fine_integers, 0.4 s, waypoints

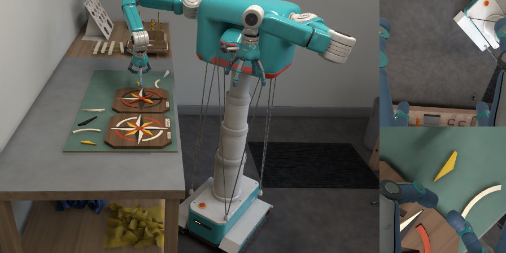R 258 -427 92, -27 -27 -92, -72 70 0, 17, tips 0 -16 110, 95 0 109, 0 15 110, -95 0 110. L 405 207 293, 0 0 -100, 0 -100 0, 126, tips 0 73 123, 73 0 123, 0 -73 123, -73 0 123. Base. Camera 1548 732 793, -73 -47 -50, -57 82 5
25809,-42705,9169,10768,-25545,2084,1717,0,-1574,11009,9502,0,10891,0,1483,11000,-9503,0,10967,40486,20704,29282,31416,3,-34,12610,0,7273,12312,7281,0,12308,0,-7279,12308,-7279,0,12309,0,0,0

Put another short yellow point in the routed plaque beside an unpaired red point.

22814,-45753,4514,13668,-28514,-171,1853,0,-1574,11109,9645,0,10806,0,1583,11100,-9632,0,10814,40450,20713,29256,31416,3,-15,12610,0,7274,12311,7281,0,12308,0,-7281,12308,-7280,0,12308,8,-1,0
